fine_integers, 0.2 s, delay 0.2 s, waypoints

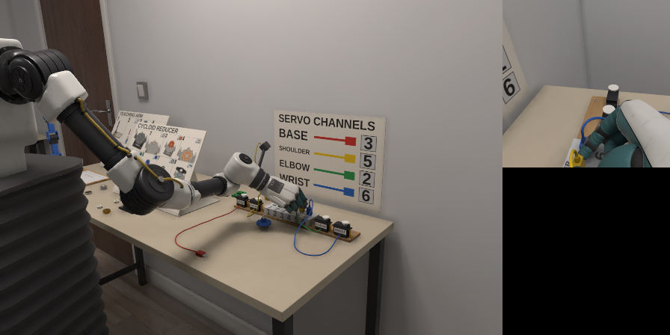R 458 -637 61, 60 -29 -75, -39 -92 5, 2, tips 16 35 124, 16 60 125, 6 45 63, -10 43 56, -22 42 51. Base. Camera -613 -915 492, 89 36 -27, 37 -93 -4
45760,-63705,6148,27264,-5282,10203,215,1591,3519,12424,1563,5956,12519,641,4514,6290,-1009,4301,5561,-2200,4180,5053,0,0,0

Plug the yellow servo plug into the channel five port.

45694,-63633,4881,27341,-5071,10140,0,1891,6819,10824,2163,2856,10919,635,4470,6323,-1041,4244,5584,-2140,4134,5081,15,62,9
